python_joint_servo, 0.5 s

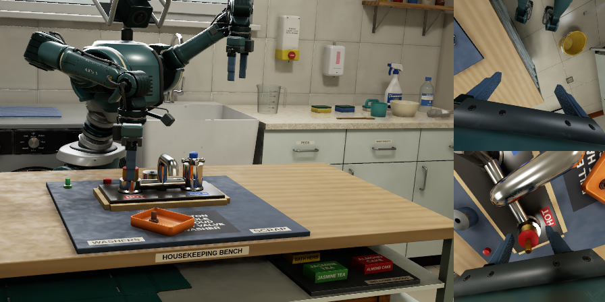R joints 3 107 -17 84 109 -79 144, 349 -601 83, -1 0 -100, 43 -90 0, 65. L joints 126 10 -95 80 -56 97 -110, 417 -9 277, 0 0 -100, 0 100 0, 110. Torso joints 341. Base. Camera 1015 -1974 458, -29 93 -20, 95 31 6
right.servo_j([0.061, 1.870, -0.304, 1.469, 1.899, -1.379, 2.507])
right.gripper.move(0.065)
left.servo_j([2.194, 0.179, -1.662, 1.396, -0.971, 1.700, -1.912])
left.gripper.move(0.110)
torso.move(0.341)
base.move(0.000, 0.000, 0.000)

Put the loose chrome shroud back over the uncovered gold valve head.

right.servo_j([0.092, 1.891, -0.276, 1.460, 1.910, -1.442, 2.348])
right.gripper.move(0.066)
